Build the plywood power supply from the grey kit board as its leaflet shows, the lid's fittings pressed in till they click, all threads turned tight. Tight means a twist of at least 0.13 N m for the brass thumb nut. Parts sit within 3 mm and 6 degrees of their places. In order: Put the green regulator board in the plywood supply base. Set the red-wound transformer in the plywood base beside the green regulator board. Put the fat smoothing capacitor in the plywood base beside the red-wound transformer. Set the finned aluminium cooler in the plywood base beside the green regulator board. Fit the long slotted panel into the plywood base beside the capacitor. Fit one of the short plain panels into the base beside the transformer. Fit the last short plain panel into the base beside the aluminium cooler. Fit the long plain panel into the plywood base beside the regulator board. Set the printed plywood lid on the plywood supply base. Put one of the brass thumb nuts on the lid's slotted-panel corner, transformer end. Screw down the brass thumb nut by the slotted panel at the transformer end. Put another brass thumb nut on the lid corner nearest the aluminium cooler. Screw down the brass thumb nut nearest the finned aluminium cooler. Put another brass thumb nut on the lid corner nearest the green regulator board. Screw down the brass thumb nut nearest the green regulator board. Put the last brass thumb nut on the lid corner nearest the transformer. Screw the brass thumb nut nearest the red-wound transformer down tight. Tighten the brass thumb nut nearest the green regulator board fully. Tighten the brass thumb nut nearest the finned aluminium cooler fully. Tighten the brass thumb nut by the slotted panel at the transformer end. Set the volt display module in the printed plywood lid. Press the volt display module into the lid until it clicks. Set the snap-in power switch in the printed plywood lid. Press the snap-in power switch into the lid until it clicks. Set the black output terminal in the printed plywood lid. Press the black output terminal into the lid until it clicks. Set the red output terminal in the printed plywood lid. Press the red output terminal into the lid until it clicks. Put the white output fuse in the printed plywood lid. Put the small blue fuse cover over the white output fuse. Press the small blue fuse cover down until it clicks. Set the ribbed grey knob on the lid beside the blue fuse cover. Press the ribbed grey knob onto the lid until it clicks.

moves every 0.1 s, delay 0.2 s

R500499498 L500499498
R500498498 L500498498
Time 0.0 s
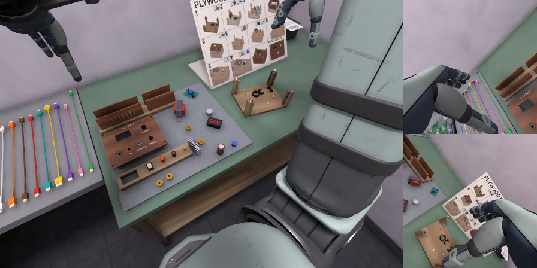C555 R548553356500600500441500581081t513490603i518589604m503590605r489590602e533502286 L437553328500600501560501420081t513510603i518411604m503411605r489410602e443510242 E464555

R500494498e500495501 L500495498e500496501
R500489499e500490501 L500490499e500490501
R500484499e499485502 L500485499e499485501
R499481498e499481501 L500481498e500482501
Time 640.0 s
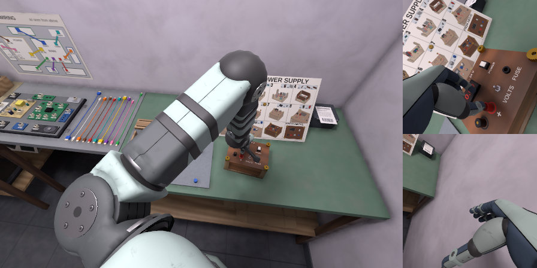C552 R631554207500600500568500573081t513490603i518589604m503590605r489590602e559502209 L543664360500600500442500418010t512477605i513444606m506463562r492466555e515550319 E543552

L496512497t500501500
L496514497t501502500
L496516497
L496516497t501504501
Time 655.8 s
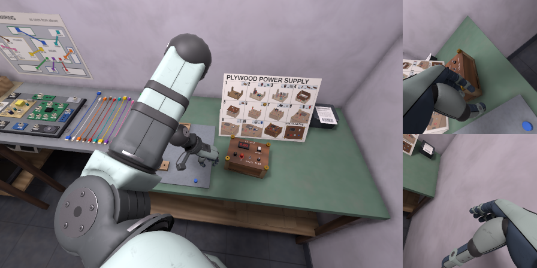C552 R631553207500600500568500573081t513490603i518589604m503590605r489590602e559502209 L503660338501600500400501495014t512480604i512442605m506463562r491466555e492551335 E543552

L487500496501506501500
L496500498
hold
hold
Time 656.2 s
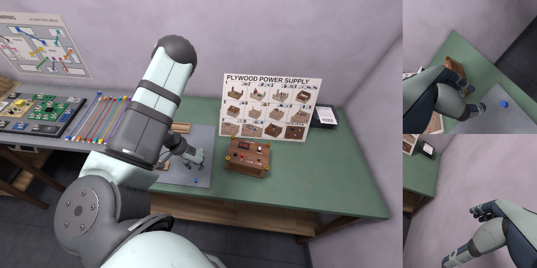C552 R631553207500600500568500573081t513490603i518589604m503590605r489590602e560502209 L492660335500600500401500511014t512480604i512442605m506463562r491466555e485553339 E543552

hold
hold
hold
L500499499
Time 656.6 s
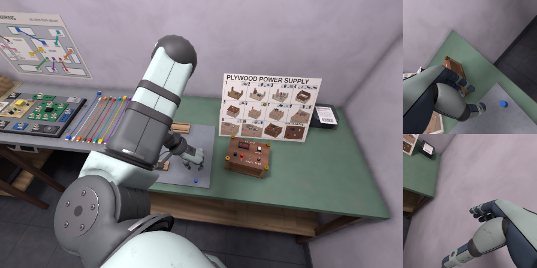C552 R631553207500600500568500573081t513490603i518589604m503590605r489590602e559502209 L492660335500600500401500511014t512480604i512442605m506463562r491466555e485553339 E543552

L501499499
hold
hold
hold
L499505499
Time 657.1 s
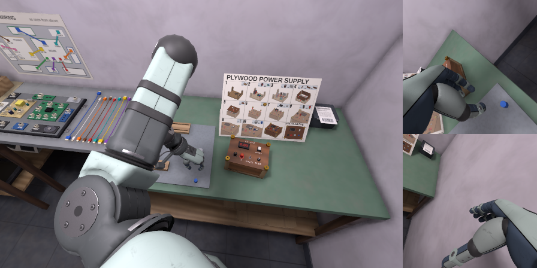C552 R631553207500600500568500573081t513490603i518589604m503590605r489590602e559502209 L492660335500600500401500511014t512480604i512442605m506463562r491466555e485553338 E543552

L499512499
L499523499
L500531499499500500500
L500537499
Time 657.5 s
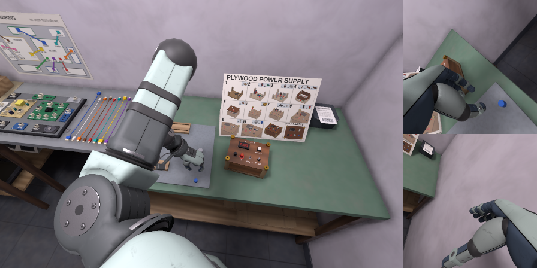C552 R631553207500600500568500573081t513490603i518589604m503590605r489590602e559503209 L492663335500600500401500511014t512480604i512442605m506463562r491466555e485555339 E543552

L500538499
L500533499
L500526499
L500517499
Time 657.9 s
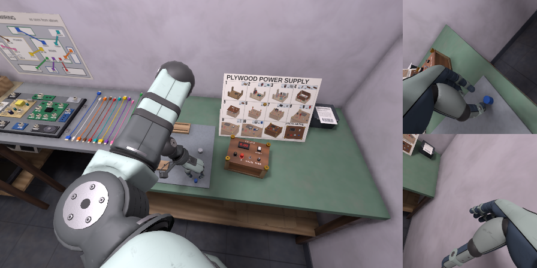C552 R631553207500600500568500573081t513490603i518589604m503590605r489590602e559502209 L493679335500600499401500511014t512480604i512442605m506463562r491466555e483569342 E543552

L500511499
hold
L499501499
hold
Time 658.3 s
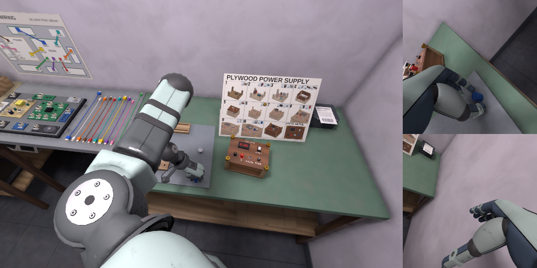C552 R631553207500600500568500573081t513490603i518589604m503590605r489590602e559502209 L493686335500600499401500511014t512480604i512442605m506463562r491466555e482577342 E543552

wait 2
Lt500499500i500502500
Lt500496500i500505500
Li500506500
Lt500496500i501506500
Lt500496500i501506500
Li501506500
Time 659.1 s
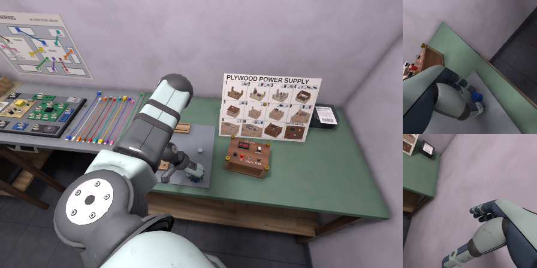C552 R631553207500600500568500573081t513490603i518589604m503590605r489590602e559502209 L493686335500600499401500511010t512477604i512445606m506463562r491466555e482577342 E543552

Lt500496500i501506500
Lt500499500i500503499
Lt501494498i501507497r500500499
Lt501490497i501510496m500500497r500500497
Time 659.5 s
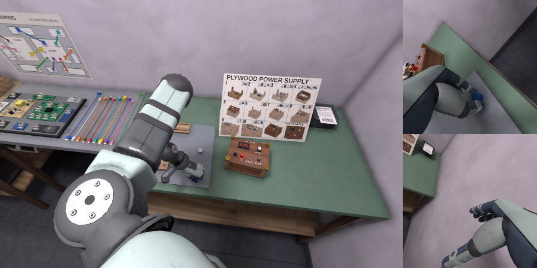C552 R631553207500600500568500573081t513490603i518589604m503590605r489590602e559503209 L493686335500600499401500511005t512474605i513449606m506463562r491466555e482577343 E543552

Lt501492497i501507497
L500498499t501495499i501504499
L500495499t500496499m500500497r500500498
L500488500r500500498
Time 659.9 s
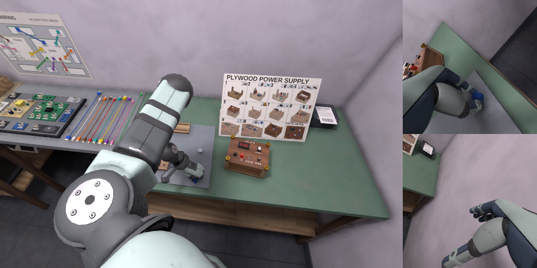C552 R631553207500600500568500573081t513490603i518589604m503590605r489590602e559502209 L493686335500600499401500511003t513473604i513451605m506463560r491466553e482577342 E543552

L500481499
L499469499
L500458499
L507454501e513458490
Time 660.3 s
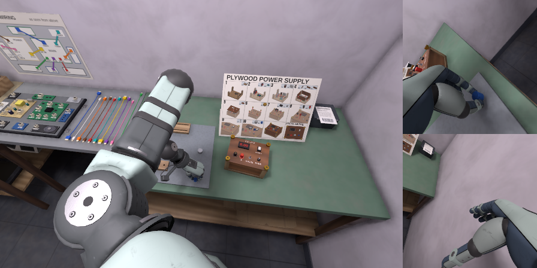C552 R631553207500600500568500573081t513490603i518589604m503590605r489590602e559502209 L493681335500600500401500511004t513473604i514451605m506463557r491466551e483573342 E543552

L517457503
L534472508t501495498i500506498m500500499r500499499
L549487512500499500500t501496499i500505499
L556496513
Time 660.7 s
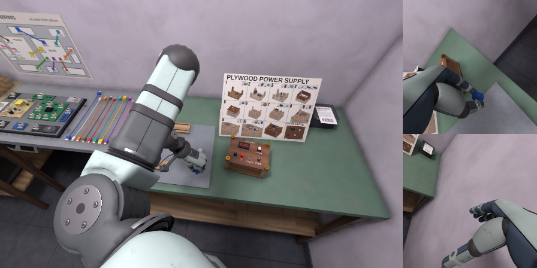C552 R631553207500600500568500573081t513490603i518589604m503590605r489590602e560502209 L496664336500600500401500511004t512473604i514451605m506463557r491466551e488556339 E543552

L556498513
L555499513i501504498
L555499513
L556498513
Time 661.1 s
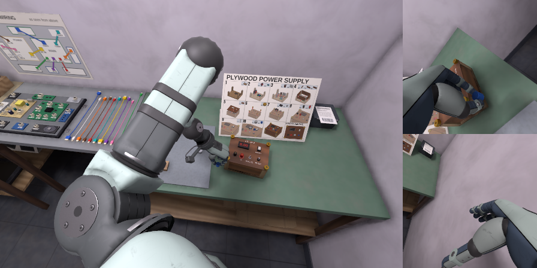C552 R631553207500600500568500573081t513490603i518589604m503590605r489590602e559502209 L518660342500600499400500510004t513474604i513451606m506463556r491465550e499551332 E543552

L559498513500499499500
L556498513
L549499512t500494499i500505499
L532499508t501493498i501506498m500500499r500500499
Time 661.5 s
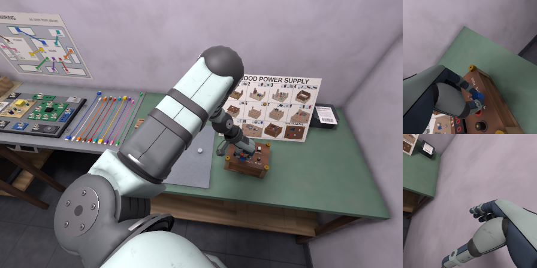C552 R631553207500600500568500573081t513490603i518589604m503590605r489590602e559502209 L542660348500600499400500510004t513474604i514451605m506463556r491465550e508553327 E543552

L514499503t501494499i501505499
L503499500t500496499
L499499499
Lm500500501r500500501
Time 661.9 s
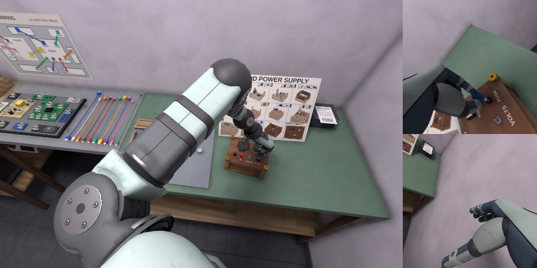C552 R630553207500600500568500573081t513490603i518589604m503590605r489590602e559502209 L557659352500600499400500509003t513473604i513451605m506463555r491465549e511557325 E543552

L499499500
hold
hold
hold
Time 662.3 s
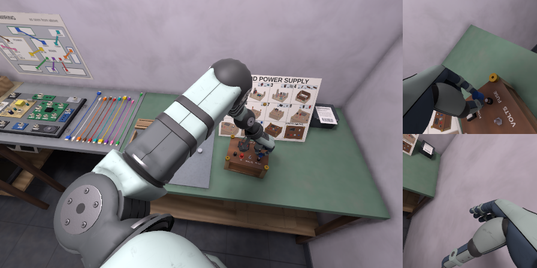C552 R631553207500600500568500573081t513490603i518589604m503590605r489590602e559502209 L558659352501600499400501509004t513473604i514451606m506463556r491465550e511557325 E543552

L498499500
hold
hold
hold
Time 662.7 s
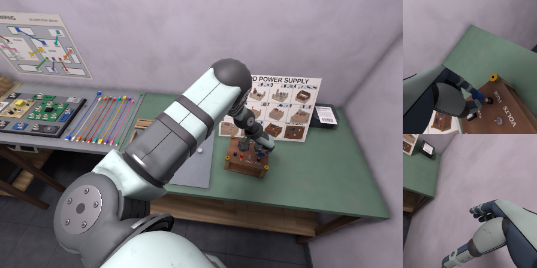C552 R631553207500600500568500573081t513490603i518589604m503590605r489590602e559502209 L557659352501600499400501509004t513473604i514451606m506463556r491465550e511557325 E543552

L499501500
L499503500500499499500
L499507500500499498500
L498510500500500498500
L499509500500500498500
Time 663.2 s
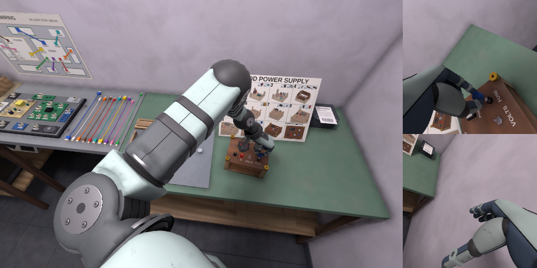C552 R631553207500600500568500573081t513490603i518589604m503590605r489590602e559502209 L557660352501600499400501509004t513473604i514451606m506463556r491465550e511558326 E543552

L499506500
hold
hold
hold
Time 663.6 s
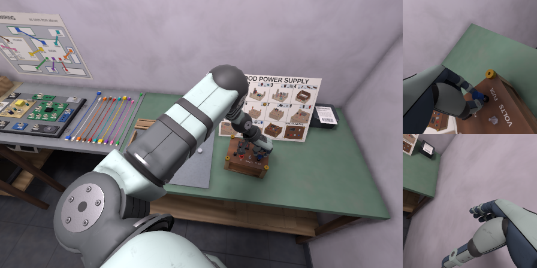C552 R631553207500600500568500573081t513490603i518589604m503590605r489590602e559502209 L557664353503600499400503508004t513473604i514451606m506463556r491465550e510561327 E543552

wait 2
L499500500500501500500
hold
L499502499500501499500
L499504499
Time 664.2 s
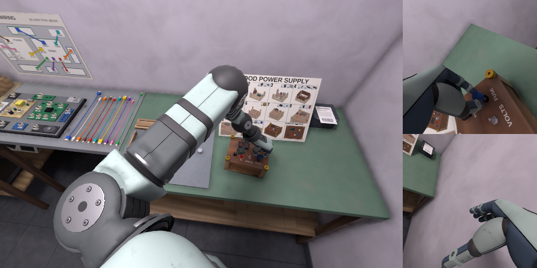C552 R631553207500600500568500573081t513490603i518589604m503590605r489590602e559502209 L558664353503600499400503509004t513473604i514451606m506463556r491465550e510562327 E543552

L499505499
L499505500
L499503500
hold
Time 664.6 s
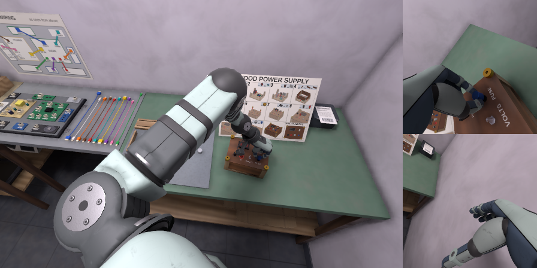C552 R631553207500600500568500573081t513490603i518589604m503590605r489590602e559502209 L558666352504600499401504510004t513473604i514451606m506463556r491465550e510563328 E543552

L499500499
hold
hold
Lt502496499i500504499
Lt501497499i500503499
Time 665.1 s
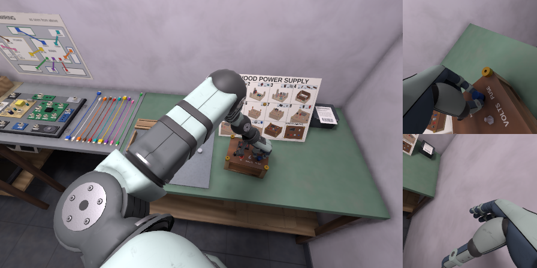C552 R631553207500600500568500573081t513490603i518589604m503590605r489590602e559502209 L558667353504600499401504510004t513473604i514451606m506463556r491465550e510564328 E543552

Lt500499500i500501500
Lt499501500i501500500
Li500499500
Lt500501500i500499500
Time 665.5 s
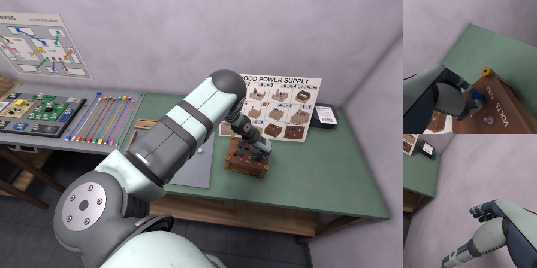C552 R631553207500600500568500573081t513490603i518589604m503590605r489590602e559502209 L558667353504600499401504510005t513474604i513450606m506463556r491465550e510564328 E543552

Lt500501500i500499500
Lt500504500i500496500
hold
Li499495500m500500502r500501502
Lt500501500m500500504r500501504
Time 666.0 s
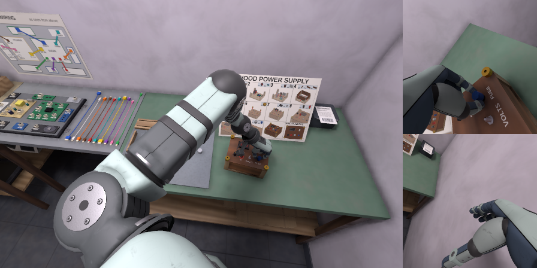C552 R631553207500600500568500573081t513490603i518589604m503590605r489590602e559502209 L558667353504600499401504510007t513476604i514448606m506463556r491465550e510565328 E543552

Lm500500504
Lm500501503r500500503
L499497500m499500502
L499494500m499500502
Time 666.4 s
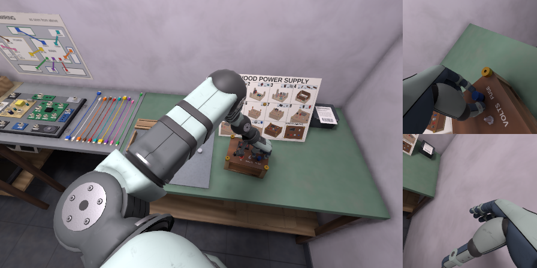C552 R631553207500600500568500573081t513490603i518589604m503590605r489590602e559502209 L558667353504600499401504510012t512478604i513443606m506463559r491466553e510565328 E543552

L500490499r500500501
L502487498500500501500m500500501
L505488498501500502500
L510493497501500503500
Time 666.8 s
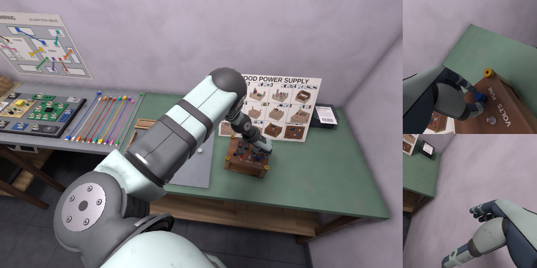C552 R631553207500600500568500573081t513490603i518589604m503590605r489590602e559502209 L558665353504600499401504510012t512478604i513443606m505464562r491466555e510563327 E543552

L512498496501500503500
L508501497
L502502499
L498503500
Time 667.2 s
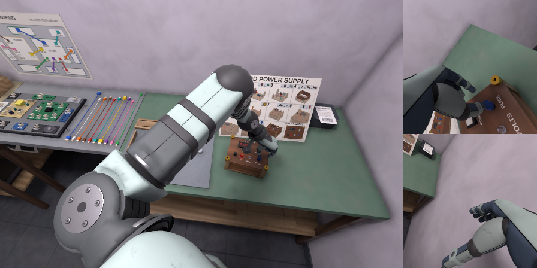C552 R631553207500600500568500573081t513490603i518589604m503590605r489590602e559502209 L562662352500600500400500510012t512478604i513443606m505464562r491466555e513560325 E543552

L497504500
L497505500
L496507500
L495510500t500499500
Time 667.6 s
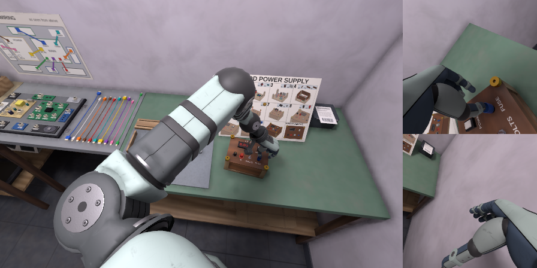C552 R631553207500600500568500573081t513490603i518589604m503590605r489590602e559502209 L562663351500600500400500510012t513478604i513443606m505464562r491466555e513561324 E543552

L494513500
L494515500
L495515500t499502501
hold
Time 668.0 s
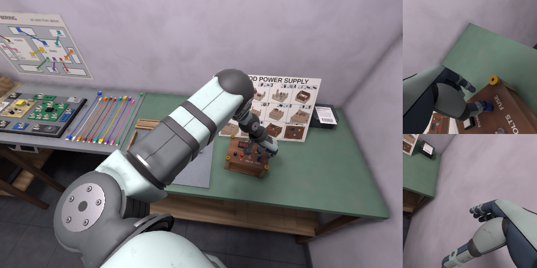C552 R631554207500600501568500573081t513490603i518589604m503590605r489590602e560503210 L562664353500600501401500510010t513476603i513443606m505464562r491466555e514563326 E543552

Lt499505502
hold
Lt499506503
Lt499510503i500498500
L497513500t499513502i500496499
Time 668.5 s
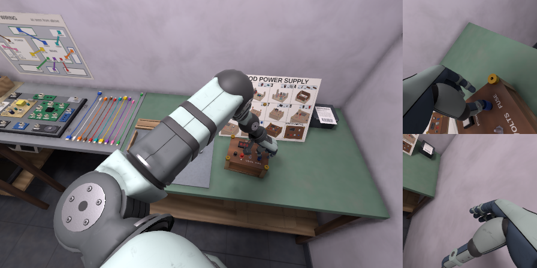C552 R631554208500600501568500573081t513490603i518589604m503590605r489590602e560503210 L562664353500600501401500510009t513475603i513443606m505464562r491466555e514563326 E543552

L498509500t499515502
L499502499t499515502i500497500
L496494500499499500500t499514501
L488487503499498500500t500512500
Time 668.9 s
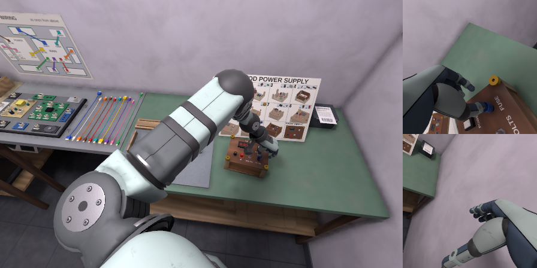C552 R631554207500600500568500573081t513490603i518589604m503590605r489590602e560503210 L562664353500600501401499510014t513479604i513440605m505464562r491466555e513563326 E543552

L477482506500495499500t500501500
L460488511501491499500t501494499
L448495516500489499500t501492499
L445500518500488500500t500494499
